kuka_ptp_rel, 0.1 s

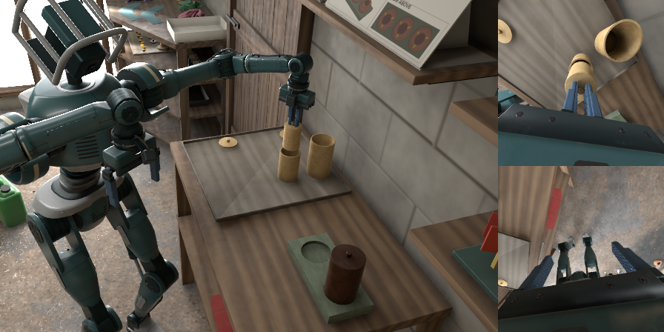R joints 125 35 -95 101 -59 99 -113, 397 -126 357, 0 0 -100, 0 -100 0, 110. L joints 93 81 -77 82 88 -106 94, 405 548 237, -1 0 -100, 100 5 -1, 12. Torso joints 419. Base. Camera 1084 -646 1024, -47 66 -58, 79 61 4

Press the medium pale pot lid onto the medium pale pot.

L: GRIP(0.0)
